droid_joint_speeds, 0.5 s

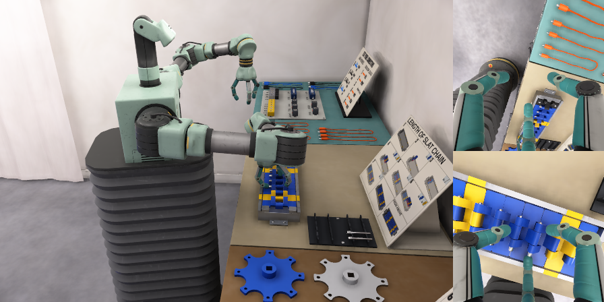R joints 87 17 -102 120 -148 100 10, 437 -13 59, 31 3 -95, -39 -91 -15, 67, tips 0 -41 143, 36 20 143, -38 21 143. L joints 111 79 -98 108 -127 126 19, 387 464 214, 0 0 -100, 83 56 0, 72, tips 0 44 146, 38 -22 147, -38 -22 146. Torso joints 396. Base. Camera 173 -1205 807, 6 89 -45, 100 -9 -4

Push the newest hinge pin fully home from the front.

[0.08, -0.01, 0.18, -0.19, 0.53, 0.06, -0.30, 0.68, 0.000, 0.026, -0.020, -0.033, -0.018, -0.020, 0.000, 0.001, 0.000, 0.00, 0.00, 0.00, 0.00, 0.00, 0.00, 0.00, 0.49, 0.000, 0.000, 0.000, 0.000, 0.000, 0.000, 0.000, 0.000, 0.000, 0.000, 0.000, 0.000, 0.000]
